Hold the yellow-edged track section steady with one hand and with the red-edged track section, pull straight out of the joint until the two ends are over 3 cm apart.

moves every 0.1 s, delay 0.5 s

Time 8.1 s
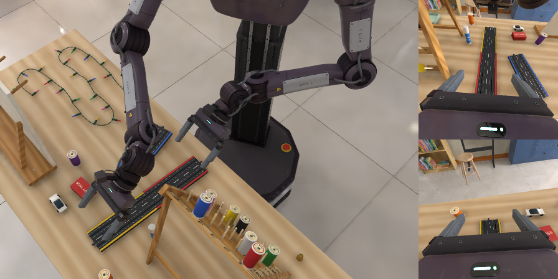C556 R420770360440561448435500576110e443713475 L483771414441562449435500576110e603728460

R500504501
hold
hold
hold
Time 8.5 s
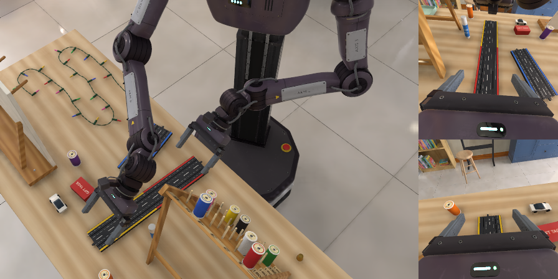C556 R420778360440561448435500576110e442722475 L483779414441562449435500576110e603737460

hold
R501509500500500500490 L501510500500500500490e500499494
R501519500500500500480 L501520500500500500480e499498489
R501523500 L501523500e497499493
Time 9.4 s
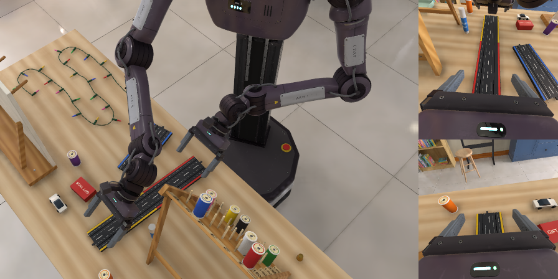C556 R419784360440561448435500576106e444724474 L483784414441562449435501576103e603739457

hold
R501499501500500500460 L501499501500500500460
R501498501500500500460 L501499501500500500460
R501499501500500500460 L501499501500500500460
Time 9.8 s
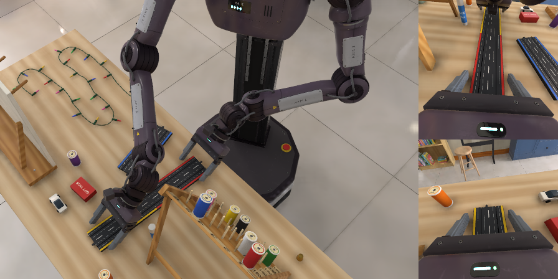C556 R420792360440561448435500576090e448725472 L483792414441562449435500576090e602739457

R501499501500500500460
R501499501500500500490
R501499501500500500490 L500500500500500500460
R501499501500500500490 L500500500500500500490
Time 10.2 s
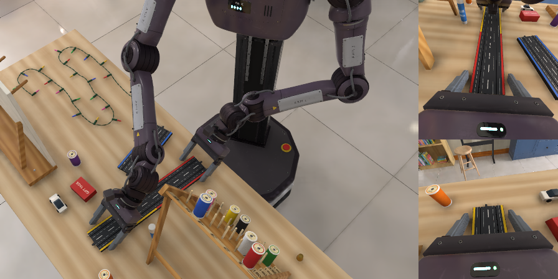C556 R419793360440561448435500576090e448725472 L483793414441562449435500576090e602739457

L500500500500500500490
L500500500500500500490
hold
hold
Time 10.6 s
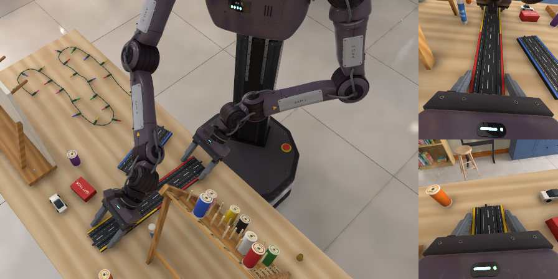C556 R420793360440561448435500576075e448725471 L483793414441563449435500576076e602739457

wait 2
L502500502
L503500503
L506500505
L509500508
L512500512
L516501516
L517500515500500500500
L517500514
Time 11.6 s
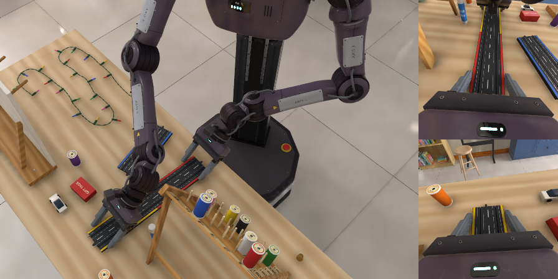C556 R420793360440561448435500576075e448725472 L484793414441562449435500576076e602739457

L514500512
L510500509
R500499501 L505500505
hold
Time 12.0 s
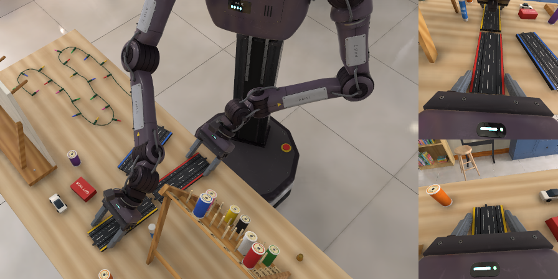C556 R420792360440561448435500576075e448725471 L488793418441562449435500576076e607738459

hold
hold
hold
L500500502
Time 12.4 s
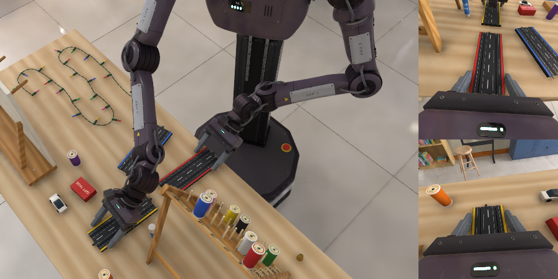C556 R420792360440561448435500576075e448725471 L494793423441562449435500576076e612737461

hold
hold
hold
R500499501500500500515 L500500501500500500515
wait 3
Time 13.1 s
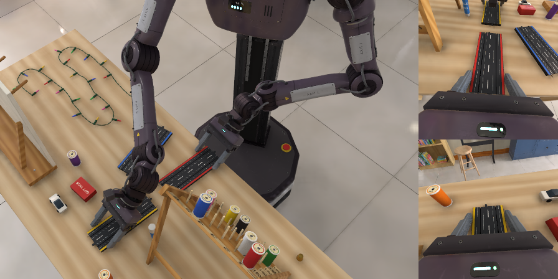C556 R420792360440561448435500576075e448725471 L494793424441562449435500576076e612737461

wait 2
R501499501
hold
R501493501500500500520 L501493501500500500520
R501482502 L501482501
R502470503 L503471502
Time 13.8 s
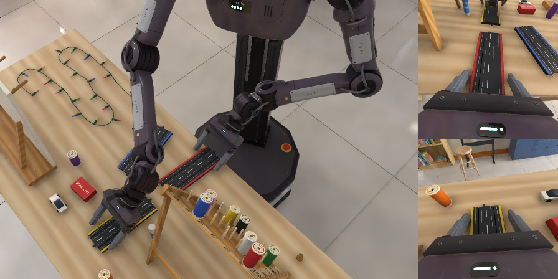C556 R419793360440561449435500576090e448725471 L494793424441563449435500576091e612737461

R505461505 L505461505e509493492
R508458507 L507458508e510491486
R510460509 L510461508e509489480
R510467509 L510468508e507490482
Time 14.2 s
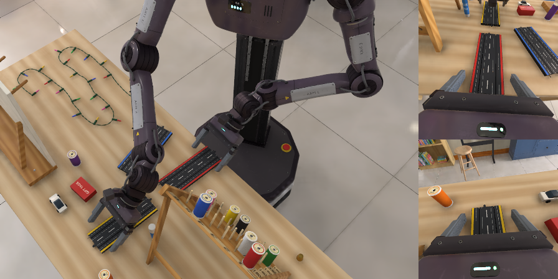C556 R420791360440561449435500576110e448725472 L494791424441563449435500576110e612737461

R508476508 L509476508e505492487
R506486505 L506486506e503494490
R503494502 L502494503
hold
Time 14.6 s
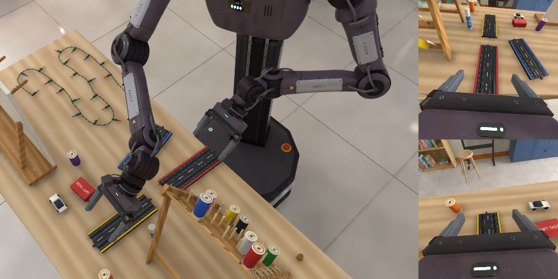C556 R422774362440561448435500576110e440724477 L497774426441563449435500576110e616734457

R500499501 L500499501
hold
hold
hold
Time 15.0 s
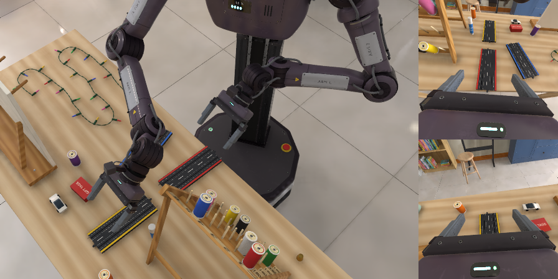C556 R425765365440561448435500576110e436723480 L500765429441563449435500576110e619730451

hold
hold
hold
hold
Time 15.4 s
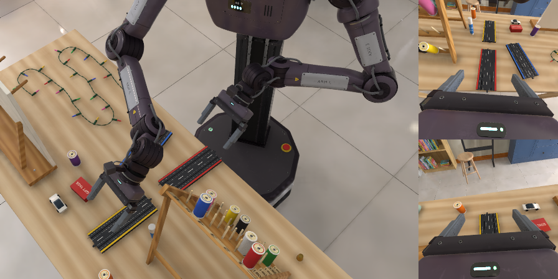C556 R425765365440561449435500576110e436722480 L500765428441563449435500576110e619730451

hold
hold
hold
hold
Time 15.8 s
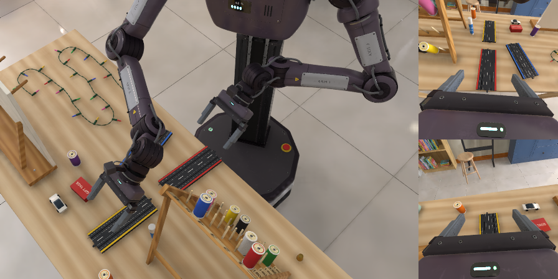C556 R425765365440561449435500576110e436722480 L500765428441563449435500576110e619730451

done
